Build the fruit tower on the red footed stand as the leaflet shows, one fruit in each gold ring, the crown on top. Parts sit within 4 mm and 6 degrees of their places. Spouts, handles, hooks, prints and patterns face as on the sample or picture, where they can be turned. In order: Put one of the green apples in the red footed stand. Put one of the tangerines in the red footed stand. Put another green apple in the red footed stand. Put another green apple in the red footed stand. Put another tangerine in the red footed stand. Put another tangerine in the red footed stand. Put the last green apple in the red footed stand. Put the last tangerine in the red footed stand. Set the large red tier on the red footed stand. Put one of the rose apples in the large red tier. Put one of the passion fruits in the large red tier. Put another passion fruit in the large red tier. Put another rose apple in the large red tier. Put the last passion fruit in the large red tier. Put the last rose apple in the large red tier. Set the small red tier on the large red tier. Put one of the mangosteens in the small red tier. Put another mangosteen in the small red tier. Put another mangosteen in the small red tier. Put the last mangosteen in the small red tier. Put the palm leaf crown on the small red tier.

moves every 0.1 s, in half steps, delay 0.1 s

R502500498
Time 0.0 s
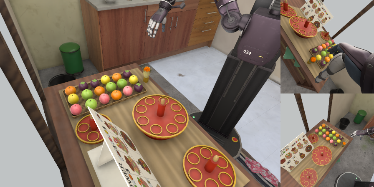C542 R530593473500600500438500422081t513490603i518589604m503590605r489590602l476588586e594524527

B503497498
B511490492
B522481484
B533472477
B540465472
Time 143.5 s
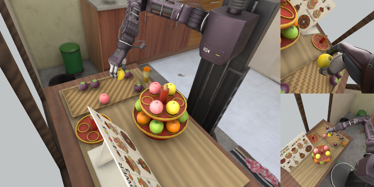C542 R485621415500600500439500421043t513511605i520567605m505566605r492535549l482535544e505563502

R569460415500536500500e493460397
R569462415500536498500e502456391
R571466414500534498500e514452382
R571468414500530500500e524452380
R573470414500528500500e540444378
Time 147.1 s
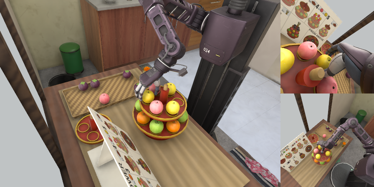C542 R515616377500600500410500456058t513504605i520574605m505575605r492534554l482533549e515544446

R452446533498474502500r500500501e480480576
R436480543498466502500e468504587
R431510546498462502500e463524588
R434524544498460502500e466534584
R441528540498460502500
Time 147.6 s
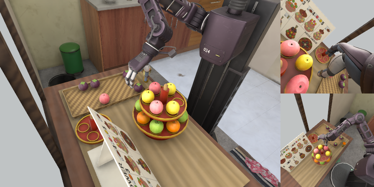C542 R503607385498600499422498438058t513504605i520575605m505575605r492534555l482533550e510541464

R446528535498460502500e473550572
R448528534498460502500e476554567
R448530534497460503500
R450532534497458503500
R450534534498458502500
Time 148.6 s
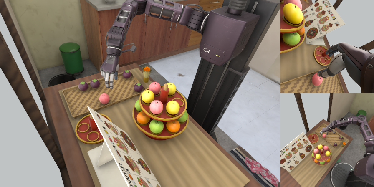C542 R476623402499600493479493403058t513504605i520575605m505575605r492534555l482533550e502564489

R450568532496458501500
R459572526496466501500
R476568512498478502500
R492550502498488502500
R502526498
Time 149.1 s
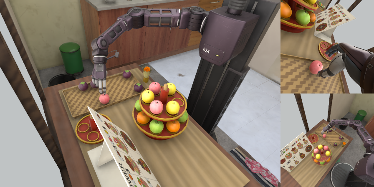C542 R464639409501600491507491401058t513504605i520575605m505575605r492534555l482533550e501581485

hold
hold
hold
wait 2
R504496501
hold
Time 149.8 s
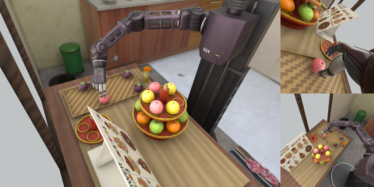C542 R464643409501600491509491401058t513504605i520575605m505575605r492534555l482533550e501584484

hold
hold
R502522498502500500500
R503546495502498500500e501520479
R503558493
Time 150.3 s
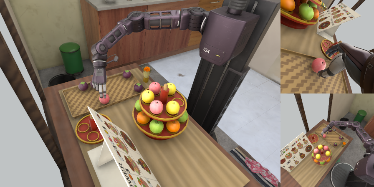C542 R464645409501600491509491401058t513504605i520575605m505575605r492534555l482533550e501584484

R503552495
R503534497
hold
R504500499500500502500
hold
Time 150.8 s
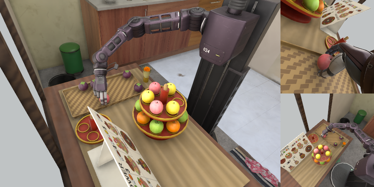C542 R465654408501600491510491401058t513504605i520575605m505575605r492534555l482533550e502590480

hold
Rt500505500i500496500m500495500
hold
Ri500496500m500495500
Rt500504500i500496500m500495500
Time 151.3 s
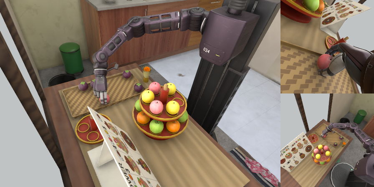C542 R465654408501600492510492401051t513507605i520571605m505571605r492534555l482533550e502590480

Rt500504500i500495500m500495500
Rt500504500i500495500m500495500
Rt500499500i500495500m500501500
Rt500502500i500499500m500499500
Rt500508499i499498499m500497499r500500499l501500498
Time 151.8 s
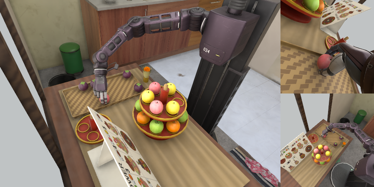C542 R465654408501600492510492401046t513508605i520566606m505568605r492534555l482533550e502590480

Rt500510499m500496499r500500497
Ri500497499m500496499
Ri500496500m500495499l500500498
R502482500r500500498l500500498
R502456500r500500498
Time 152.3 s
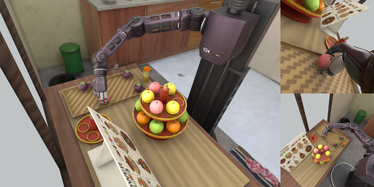C542 R465654408501600492510492401044t513510604i520567605m505567605r492534552l482533548e502590480

R513426501500498500500r500500498l500500498
R533406503500492500500
R556402502500484500500r500500498l500501498e496438538
R576406501500478500500e499442539
R587414497500474500500
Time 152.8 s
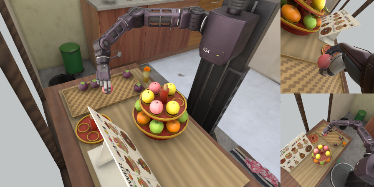C542 R471635408501600492517492402044t513510604i520567605m505567605r492534550l482533545e501580486

R595420493500470500500
R597424486502466498500r499501499l500501499
R598426482502464498500
R599428477500464500500
R601432473500462500500e501464477
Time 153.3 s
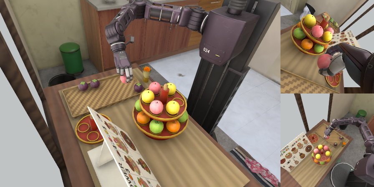C542 R494616405503600493542492410044t513510604i520567605m505567605r491535548l482535544e501570491

R602434469500460500500
R600436463500462498500
R599440459502462498500
R600444455502462498500
R601454448500464500500e508472424
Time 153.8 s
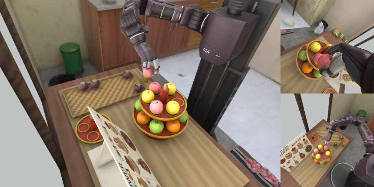C542 R518600397505600494569492428044t513510604i520567605m505567605r491535548l482535544e502562482

R602462442500466500500e514470415
R598478435500468500500e518480408
R595502429500470498500e521498403
R580538435500474498500
R557572452498478500500
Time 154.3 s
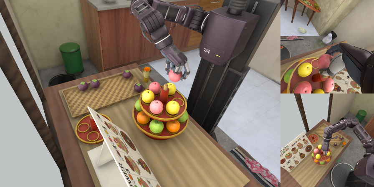C542 R542596382507600496586492450044t513510604i520567605m505567605r491535548l482535544e505557460

R533590472498484500500
R514584489498490500500e501546477
R505558497e499528494
R502528500
R504508501500500500500
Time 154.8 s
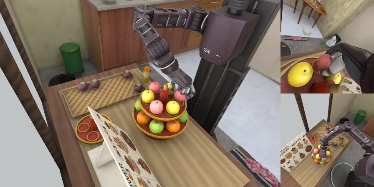C542 R547613377507600496591492459044t513510604i520567605m505567605r491535548l482535544e507567449

hold
hold
R502508500
R502518502
R502524502
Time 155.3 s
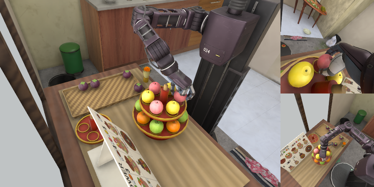C542 R547615377508600496591492459044t513510604i520567605m505567605r491535548l482535544e507568449

R502520502t501508500r500501500
R502512502
hold
hold
hold
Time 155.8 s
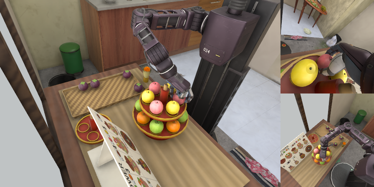C542 R547618377508600496591492459044t513510605i520567605m505567605r491536548l482535544e506570449

Rt500504500i500498500m500498500
Rt499500500i500499500m500499500
Rt500498500i500502500m500502500
Rt500496500i500505500m500504500
Rt500494500i500508500m500508500r500500501l500500501
Rt500496500m500506500r500499504l500498502
Rl501498503
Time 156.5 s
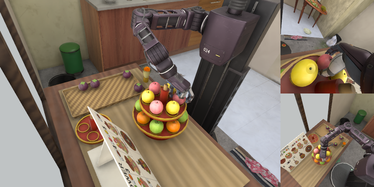C542 R547618377508600496591492459055t513505605i520573605m505573605r491536549l482535544e506570450

Rr500498505l500499502
R502484500r500499504l500500502
R500458500
R494426501500506500500e501454512
R488404503500518500500l501500501
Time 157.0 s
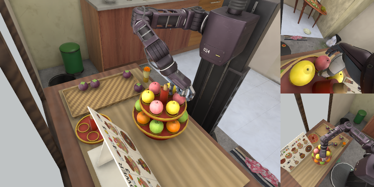C542 R547613377508600496591492459058t513504605i520575605m505575605r491534555l482533547e506569450

R472398502500530502500l501500501
R455412500502536502500l500500501
R438436496502540502500l500500501
R429460494502542502500l500500502e499470531
R428480492500542502500e498478527
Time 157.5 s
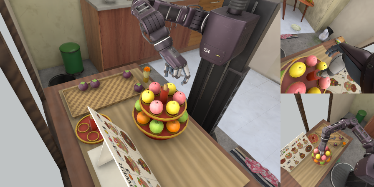C542 R536593377506600496576493436059t513503605i520575605m505575605r491534555l482533549e506556456

R428494492500542502500e497486525
R432504491500542502500e498490519
R432508491502542502500
R438512489502542502500
R441514491500542502500
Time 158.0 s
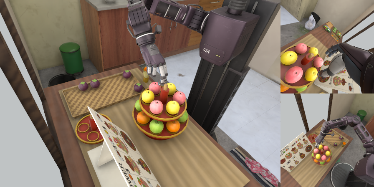C542 R518593375503600495549494413059t513503605i520575605m505575605r491534555l482533550e506553462

R443516492500542502500
R441518493500542502500
R442522490502542502500
R444524490502542502500e505488495
R445524492502542502500
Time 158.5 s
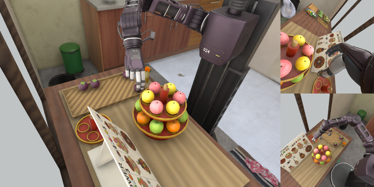C542 R503598373501600496515496401059t513503605i520575605m505575605r491534555l482533550e506552463

R445522492500542502500
R445524492502542500500
R445526492502542500500
R443530492502542502500
R442532490500542502500e509500469
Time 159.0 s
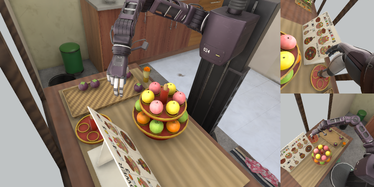C542 R488604371501600498479498402059t513503605i520575605m505575605r491534555l482533550e507551460

R442534490500542502500e507510470
R441536491502542500500e505524466
R438540489502542500500e502540463
R434546490502542500500e503550458
R434554490502542500500
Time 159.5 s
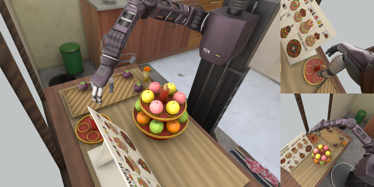C542 R473614369500600499446499416059t513503605i520575605m505575605r491534555l482533550e508555452

R432566489502542500500
R442572490500534502500
R466570493500522502500
R487552499500512502500
R498526500
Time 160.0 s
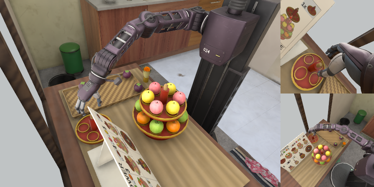C542 R459630367501600500425501434059t513503605i520575605m505575605r491534555l482533550e512571439

hold
hold
hold
R504516499t500504500i500495500m500495500
R504534499
R504550499i500495500m500495500
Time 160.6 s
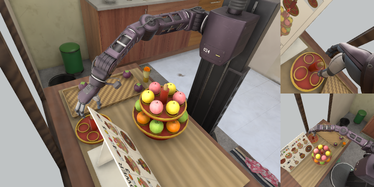C542 R459633367500600500424500435057t513504605i520574605m505574605r491534555l482533550e512574438

R504550499t500503500i500495500m500495500
R504548501t499504500
R502540502
R502522502t500504500
R504508499t500507499i499496499m500496499l500500499
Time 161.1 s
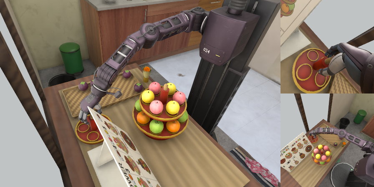C542 R459644367500600500424500435044t512510605i520567605m505567605r491534555l482533550e514583435

Rt500501500i499500500m500501500l501500500
Ri500501500m500501500
Rt500498500
Rt500505500i500495500m500495500
Rt500505500i500495500m500495500
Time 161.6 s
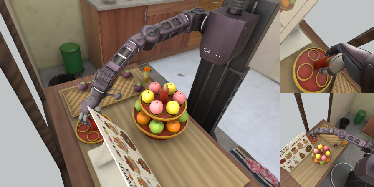C542 R459646367500600500424500435042t512512605i520566605m505567605r491534555l482533550e515584435

Rt500505500i500495500m500495500
Rt500505500i500495500m500495500
Rt500504500i500495500m500495500
Rt500504500i500495500m500495500
Rt500499500i500495500m500501500
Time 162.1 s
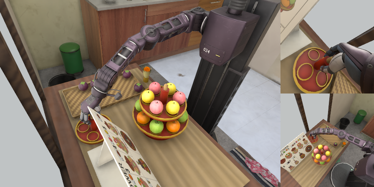C542 R459646367500600500424500435028t513518605i520558605m505559605r491534555l482533550e515584435

Rt500504499i500499500m500499499
Rt501510498i500498499m500496499r500500499l500500499
Rt501516496i499496498m500493498r500500497l500500498
Rt501512498i499496499m500495499
Ri499495499m500494498l501500498
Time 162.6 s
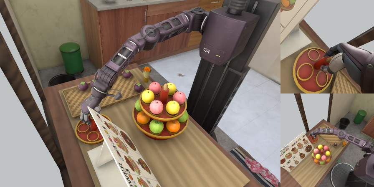C542 R459646367500600500424500435025t513520604i520557605m505559605r491534554l482533549e515584435

R502484502t501511498r500500498l501500498
R502460502r500500498
R506430507t501512497r500500498l500500498
R512408518500496502500i499494499m499493498r500500498l500500498
R524398534500492502500t501514497r500500498
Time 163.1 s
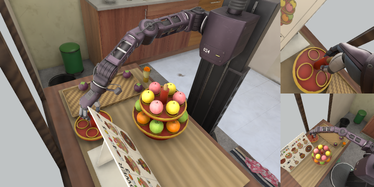C542 R460635368500600500425500434025t513520605i520557605m505559605r492534550l482533546e511574440

R536404549500490500500t501515496i499493498m500492497r500501498l500500498
R548410559500490498500r500501498l500501498
R557416561500488498500
R563418560500486500500r500501499
R568422556500486500500
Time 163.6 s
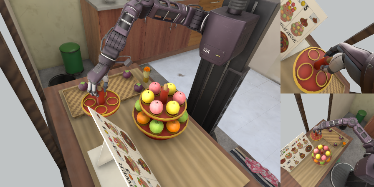C542 R469615380500600500430499428025t513520605i520557605m506558605r492534548l482534543e506557458

R575424551502486500500
R582426543502484498500
R586428534502484498500r500501499l500501500
R590428525500484500500
R594430516500484500500
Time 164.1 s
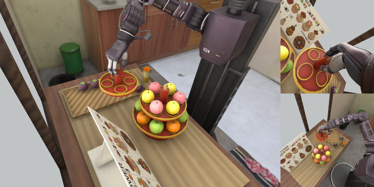C542 R487597391500600500440499420025t513520605i520557605m506558605r492536547l482535543e507545476

R597434505502484500500
R601438492502484498500e524456497
R602442479502486498500
R601448467502486498500
R599456455500488500500
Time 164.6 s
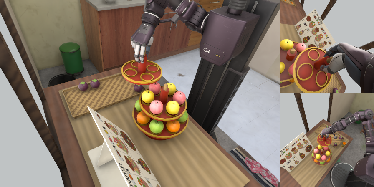C542 R511582390500600500450500413025t513520605i520557605m506558605r492536547l482535543e512535478

R594470446500488500500e532466442
R588488437500490500500e534472431
R570512445e525486437
R540538466500496500500e507502459
R516542488
